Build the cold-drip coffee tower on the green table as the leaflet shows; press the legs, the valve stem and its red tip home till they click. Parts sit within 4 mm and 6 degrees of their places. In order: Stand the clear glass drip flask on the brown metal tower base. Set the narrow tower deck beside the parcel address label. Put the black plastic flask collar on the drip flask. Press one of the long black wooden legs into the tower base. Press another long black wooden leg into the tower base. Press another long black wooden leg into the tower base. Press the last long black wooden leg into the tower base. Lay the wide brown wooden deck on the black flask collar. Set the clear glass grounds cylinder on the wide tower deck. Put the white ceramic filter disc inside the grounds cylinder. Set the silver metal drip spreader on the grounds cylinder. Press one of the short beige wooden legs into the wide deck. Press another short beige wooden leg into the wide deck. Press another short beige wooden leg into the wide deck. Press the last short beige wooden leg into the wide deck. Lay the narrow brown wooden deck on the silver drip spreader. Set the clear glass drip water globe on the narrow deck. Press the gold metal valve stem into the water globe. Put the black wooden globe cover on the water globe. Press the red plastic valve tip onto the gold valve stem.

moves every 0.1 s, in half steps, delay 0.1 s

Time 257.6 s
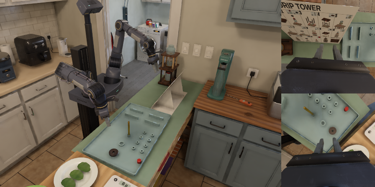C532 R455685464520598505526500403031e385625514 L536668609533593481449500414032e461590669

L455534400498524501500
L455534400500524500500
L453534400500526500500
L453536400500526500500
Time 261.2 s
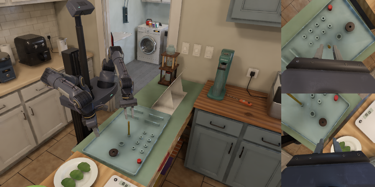C532 R442686442520598505526500403031e373625494 L483702495511593464404501473032e454621588

hold
L498498501
hold
hold
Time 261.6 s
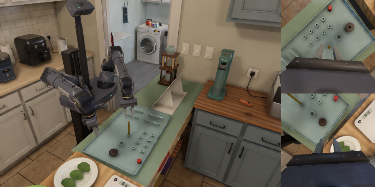C532 R443685443520598505526500403031e373625493 L484701496510593463404500473032e454621588

hold
hold
hold
hold
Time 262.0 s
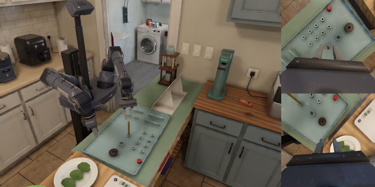C532 R442685442520598505526500403031e373625493 L483701495510593464404500473032e454621587

L497514503
L495530505
L495550505502500501500
L496556505
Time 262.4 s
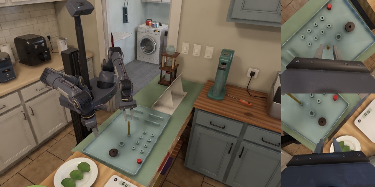C532 R442685442520598505526500403031e373625493 L483705495510593464404500473032e454622587

L499550504
L499534504
L499514504
hold
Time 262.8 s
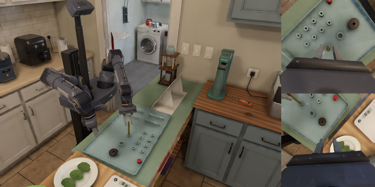C532 R442685442520598505526500403031e373625493 L482714495510593465404500473032e454625584

hold
L499498502500500500468
hold
hold
hold
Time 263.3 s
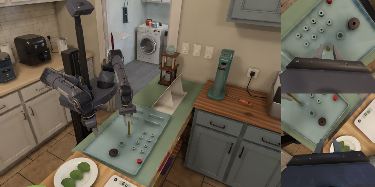C532 R442685442520598505526500403031e373625493 L482715495510593465404500473032e455626584

hold
hold
hold
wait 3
L499476504
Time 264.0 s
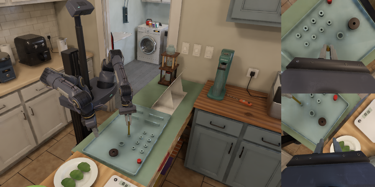C532 R442685442520598505526500403031e373625493 L482715495510593465404500473011e454626584

L500452506
L509424519498494499500
L520416541500488500500
L533418567500478500500
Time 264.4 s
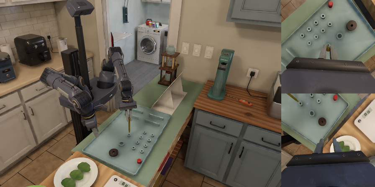C532 R442685442520598505526500403031e373625493 L484705498511593464404500471011e454622587

L543432586500470500500
L550440599499466502500
L553442602499466502500
L552442599502466501500
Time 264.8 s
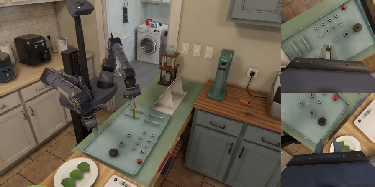C532 R442685442520598505526500403031e373625493 L492691515517593467412499452011e452608599

L551440601502466499500
L551440601502466501500
L551440601500464500500
L550442599500466500500
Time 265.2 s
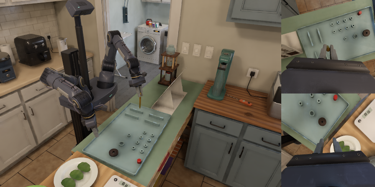C532 R442685442520598505526500403031e373625493 L503679534524593472426499433011e450599613

L551440601500466500500e486476552
L552440604502466501500
L549442601502466501500
L549442601500464500500
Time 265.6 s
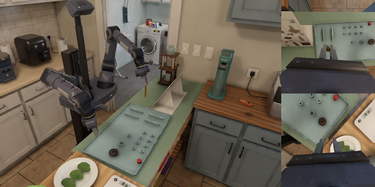C532 R442685442520598505526500403031e373625493 L513667554530593479444499417011e448594625

L549442601500464500500
L549440601500466500500
L548442598500468500500
L551440601502466501500
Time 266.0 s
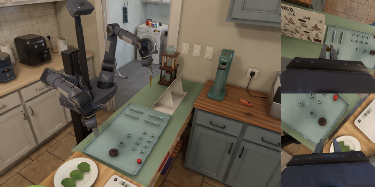C532 R442685442520598505526500403031e373625493 L522657572534593486464499407011e447591635

L549442601502466501500
L550442599500466500500
L547442600500466500500
L549440603500466500500
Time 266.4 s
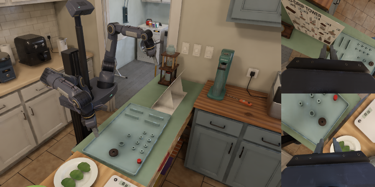C532 R442685442520598505526500403031e373625493 L533643595536593495490499401011e448590642

L547442600501466498500
L547442600501466498500e517504490
L544446595500468500500e523506484
L538452581500472500500e527508485
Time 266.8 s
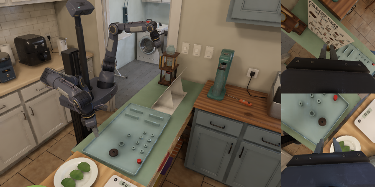C532 R442685442520598505526500403031e373625493 L542633612536593503511499401011e450591644

L527468559502480501500
L513482535
L503494513500496500500
hold
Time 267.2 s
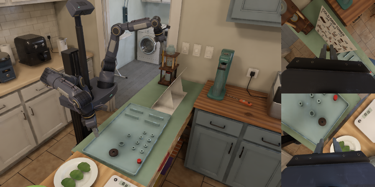C532 R442685442520598505526500403031e373625493 L548626625535593509526500403011e455592642

hold
L499498502
hold
B500503500
B500513500
